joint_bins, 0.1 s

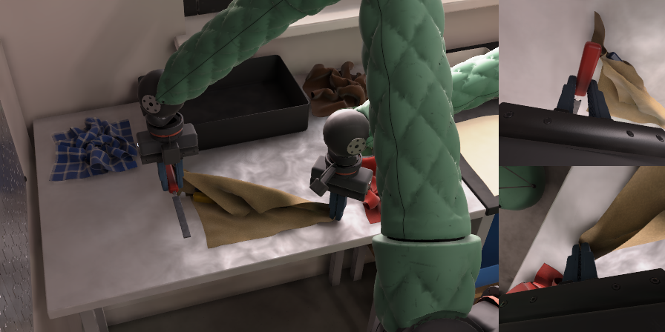R joints 103 2 -100 107 -81 77 -47, 539 260 17, 0 0 -100, 50 86 0, 2. L joints 141 -1 136 113 35 47 -52, 598 591 74, -7 -1 -100, 20 -98 -1, 19. Torso joints 550. Camera -356 519 943, 75 -7 -66, -9 -100 0

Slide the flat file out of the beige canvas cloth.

128 128 128 128 128 128 128 1 126 133 124 123 125 130 126 32 128
